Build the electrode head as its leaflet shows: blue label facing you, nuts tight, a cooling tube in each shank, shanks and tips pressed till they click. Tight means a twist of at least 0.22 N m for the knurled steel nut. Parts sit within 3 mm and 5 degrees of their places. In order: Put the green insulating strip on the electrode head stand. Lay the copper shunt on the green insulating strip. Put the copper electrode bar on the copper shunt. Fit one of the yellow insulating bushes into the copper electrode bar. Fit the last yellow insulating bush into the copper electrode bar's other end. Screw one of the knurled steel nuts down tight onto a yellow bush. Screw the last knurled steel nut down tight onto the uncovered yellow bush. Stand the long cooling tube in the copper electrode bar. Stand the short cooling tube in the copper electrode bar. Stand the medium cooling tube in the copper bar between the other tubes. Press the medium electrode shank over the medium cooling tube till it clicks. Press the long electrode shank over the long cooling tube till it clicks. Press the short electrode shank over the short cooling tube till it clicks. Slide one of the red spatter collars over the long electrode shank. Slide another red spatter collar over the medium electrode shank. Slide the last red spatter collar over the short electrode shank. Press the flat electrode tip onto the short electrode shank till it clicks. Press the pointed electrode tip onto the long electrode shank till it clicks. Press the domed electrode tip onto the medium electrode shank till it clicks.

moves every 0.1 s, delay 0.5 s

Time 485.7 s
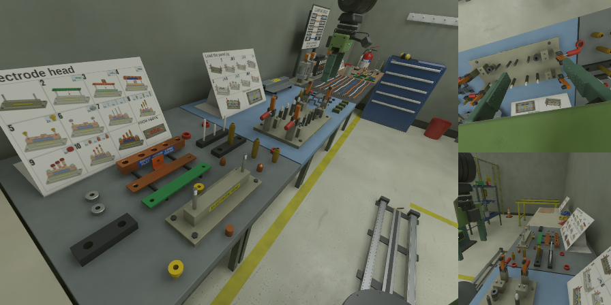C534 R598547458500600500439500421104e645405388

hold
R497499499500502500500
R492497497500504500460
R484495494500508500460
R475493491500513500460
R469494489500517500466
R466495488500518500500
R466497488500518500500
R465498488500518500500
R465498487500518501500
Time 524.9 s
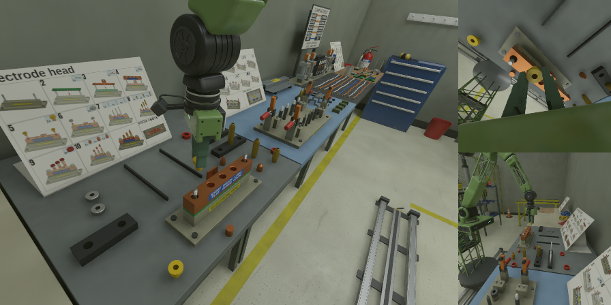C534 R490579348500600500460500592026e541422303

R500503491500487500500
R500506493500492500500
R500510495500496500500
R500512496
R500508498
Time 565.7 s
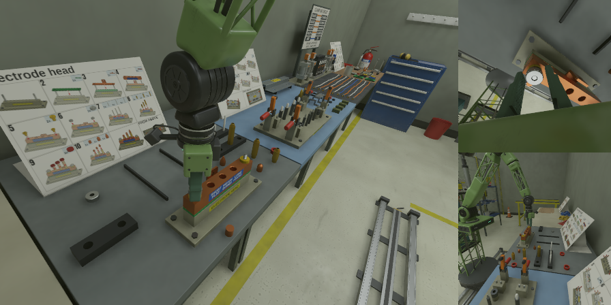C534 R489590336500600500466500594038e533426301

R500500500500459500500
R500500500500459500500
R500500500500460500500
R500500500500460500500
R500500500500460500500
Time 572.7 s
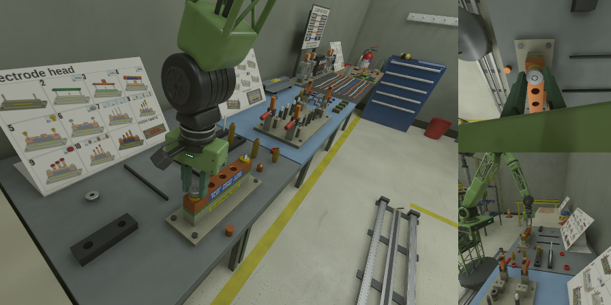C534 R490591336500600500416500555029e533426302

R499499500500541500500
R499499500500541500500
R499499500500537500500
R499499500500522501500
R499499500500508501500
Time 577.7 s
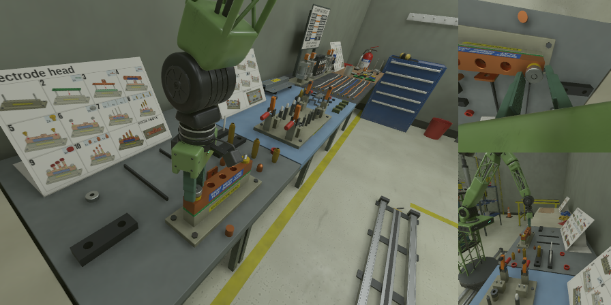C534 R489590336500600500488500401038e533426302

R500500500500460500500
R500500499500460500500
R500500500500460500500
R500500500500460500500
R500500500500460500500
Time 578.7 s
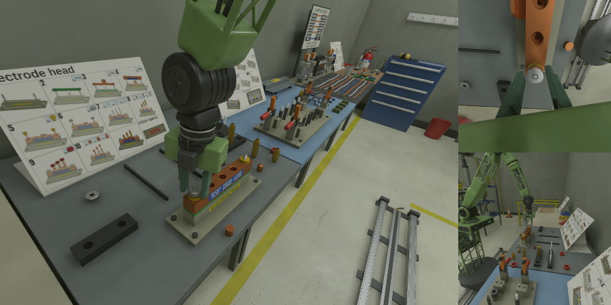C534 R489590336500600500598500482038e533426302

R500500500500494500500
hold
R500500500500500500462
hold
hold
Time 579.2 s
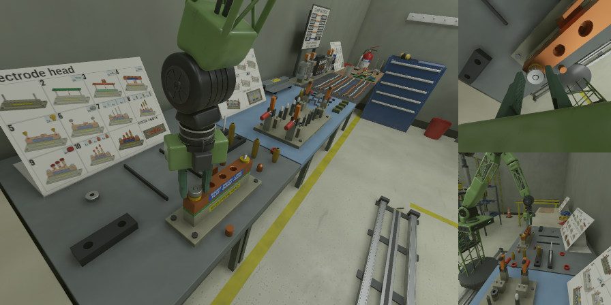C534 R489590336500600500589500545038e533426302

hold
hold
hold
R499499500500507500500
R499499500500522500500
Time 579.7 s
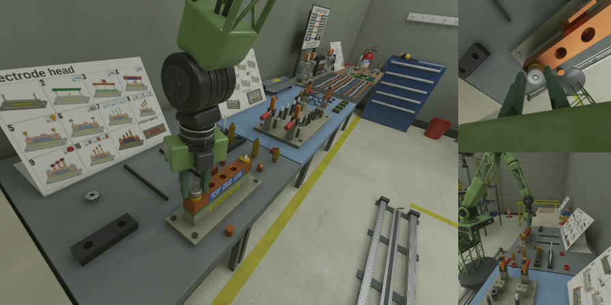C534 R490590336500600500587500550031e533426302

R499499499500535500500
R498499499500540500500
R498499499500541500500
R498499499500541500500
R498499499500541500500
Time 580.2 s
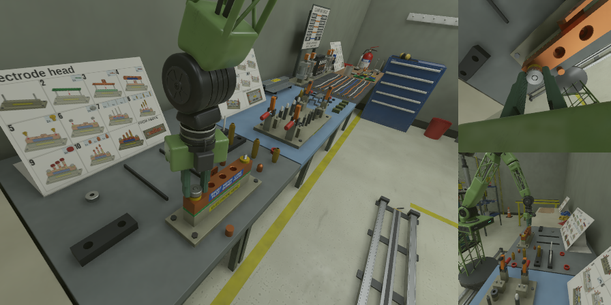C534 R490591336500600500591500542029e533426302

R498499499500541500500
R498499499500541500500
R498499499500541500500
R498499499500542500500
R498499499500542501500
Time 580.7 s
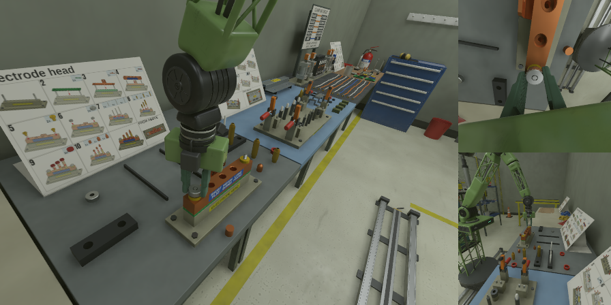C534 R490591336500600500596500471029e533426302

R498499499500541501500
R498499500500541501500
R498499500500541501500
R498499500500541501500
R497499500500541501500
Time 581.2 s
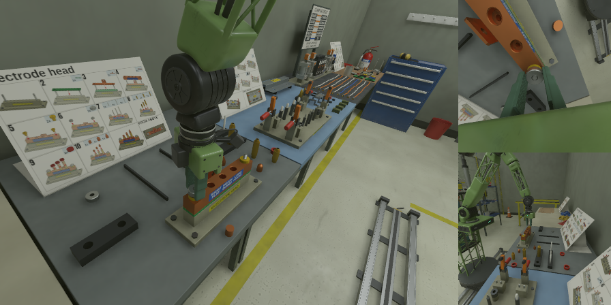C534 R490591336501600500543500410029e533426302

R498499500500541501500
R498499500500541501500
R498499500500541500500
R498499500500541500500
R498499500500541501500
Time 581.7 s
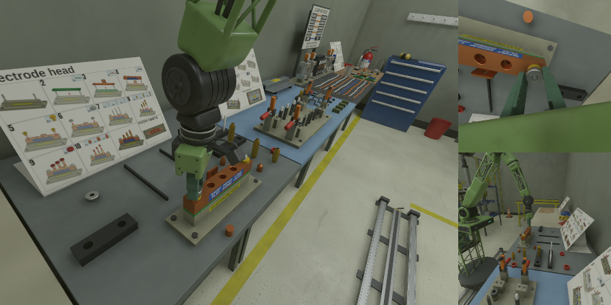C534 R490591336500600500477500403029e533426302

R498499500501541501500
R498499500501541500500
R498499500500542500500
R498499500500542501500
R498499500500541501500
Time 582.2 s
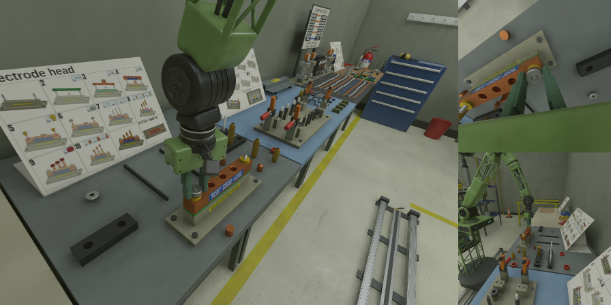C534 R490591336500600500413500451029e533426302

R498499500500541500500
R498499500500541500500
R498499500500541501500
R498499500500541501500
R498499500500541500500
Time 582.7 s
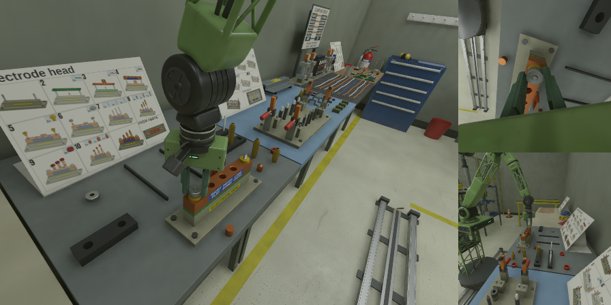C534 R490591336500600500403500525029e533426302

R498499500500541500500
R498499500500541501500
R499499500501541501500
R499499500501541500500
R499499500500540500500
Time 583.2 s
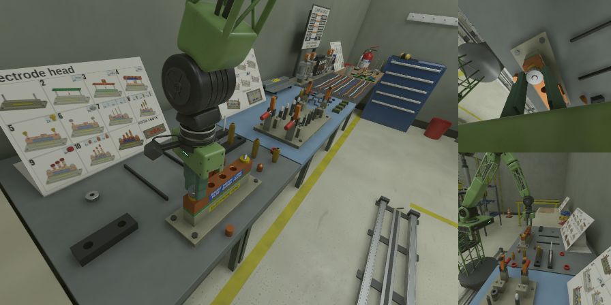C534 R490591336500600500440500580029e533426302

R499499500500526501500
R499499500500510501500
hold
R499499500500501500500
hold
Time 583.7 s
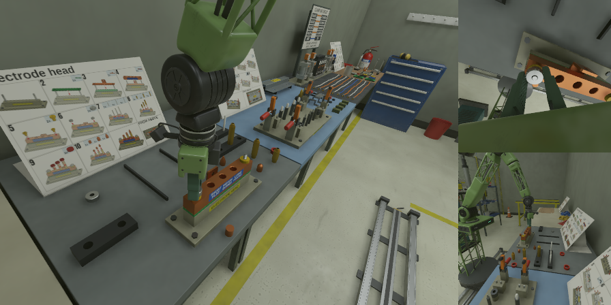C534 R490591336501600500511500599029e533426302

hold
R499499500500500500510
R499499500500500500509
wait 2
R500500500500498500500
R500500500500485500500
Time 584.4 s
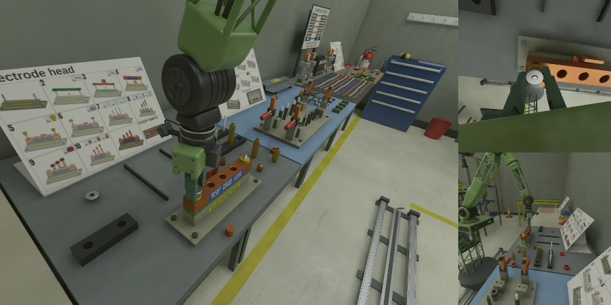C534 R490591336500600500527500596029e533426302

R500500500500470500500
R500500500500462500500
R500500499500460500500
R500500499500459500500
R500500500500459500500
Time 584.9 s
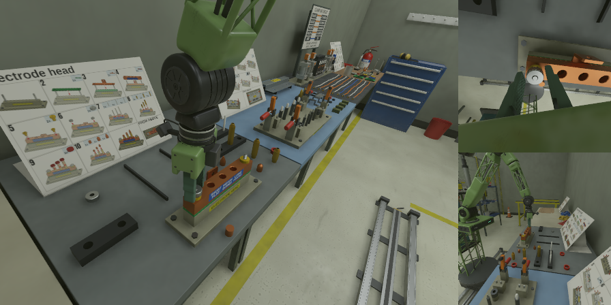C534 R489591336500600500526500597038e533426302

R500500501500460500500
R500500500500460500500
R500500500500460500500
R500500500500460500500
R500500500500460500500
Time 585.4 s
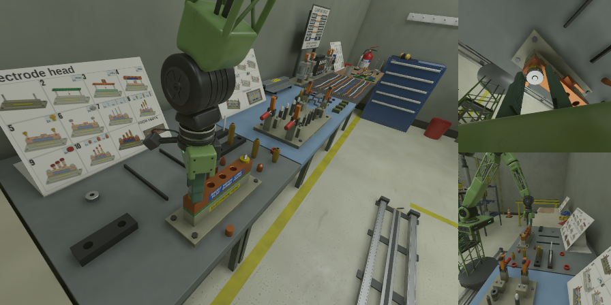C534 R489591336500600500453500588038e533426302

R500500500500460500500
R500500500500460500500
R500500500500459500500
R500500500500459500500
R500500500500460500500
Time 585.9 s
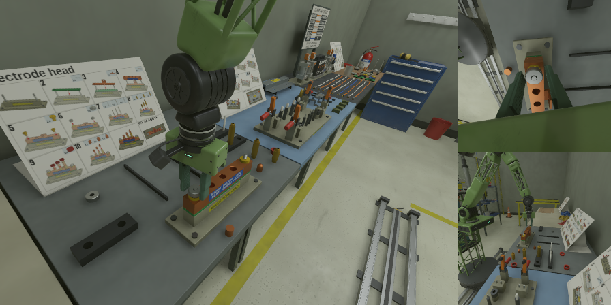C534 R489591336500600500405500533038e533426302

R500500500500460500500
R500500500500460500500
R500500500500460500500
R500500500500460500500
R500500500501460500500
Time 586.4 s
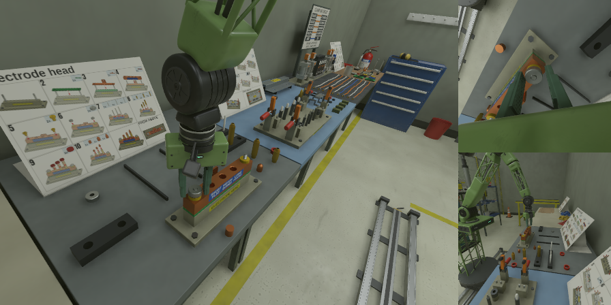C534 R489591336500600500409500459038e533426302

R500500500501459500500
R500500500500459500500
R499500500500460499500
R500500500500460499500
R500500500500460500500
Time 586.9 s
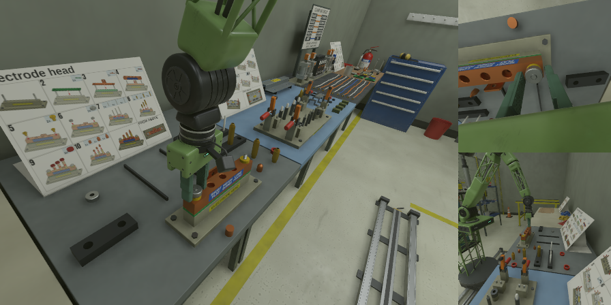C534 R489591336500600500462500408038e533426302

R500500500500460500500
R500500500500460500500
R500500500500460500500
R500500500500460500500
R500500500500460500500
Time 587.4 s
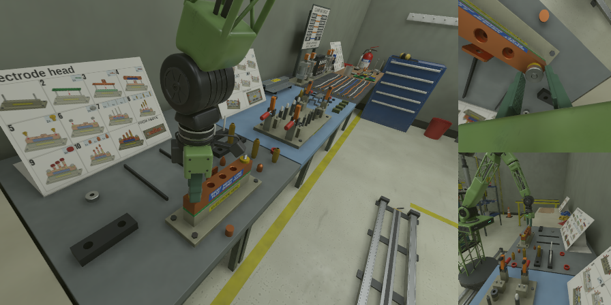C534 R489591336500600500529500404038e533426302

R500500500500460500500
R500500500500459500500
R500500500500459500500
R500500500500460500500
R500500500500460500500
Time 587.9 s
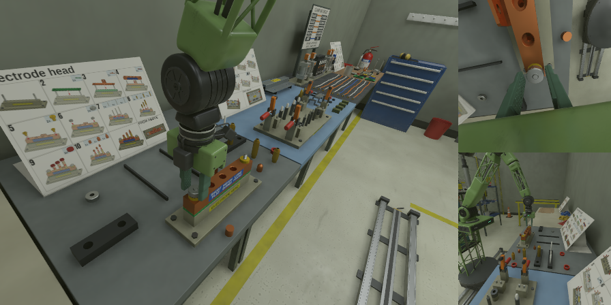C534 R489591336500600500590500456038e533426302

R500500500500469500500
R500500500500485500500
hold
hold
R500500500500500500462
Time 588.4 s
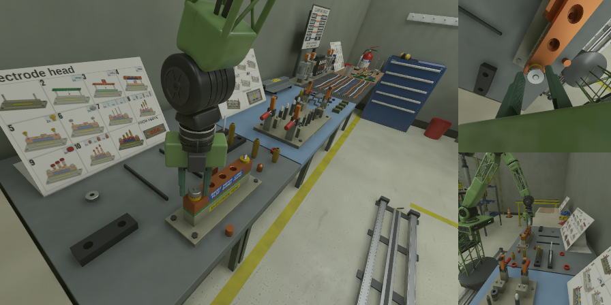C534 R489591336500600500595500530038e533426302

hold
hold
hold
hold
hold
